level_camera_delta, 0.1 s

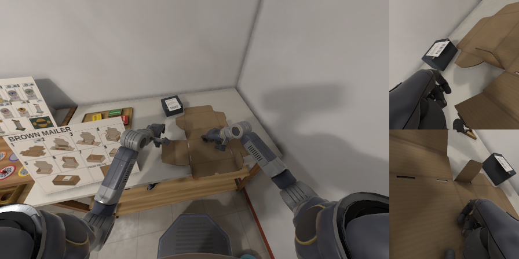R 92 622 401, 0 100 1, -82 0 58, 31, tips 16 15 107, 16 78 108, 6 43 75, -10 40 66, -22 39 59. L -173 560 404, 3 99 16, -17 16 -97, 30, tips 16 -16 107, 16 -78 107, 6 -44 74, -10 -40 66, -21 -39 59. Base. Camera 622, 0 77 64, 100 0 0

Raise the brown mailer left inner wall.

R500510499499500500502t501499500i500503501m500500499r500500500l500499500 L517475504505507499499t500500500i499500500m500500500r500500500l500500501 B500500500
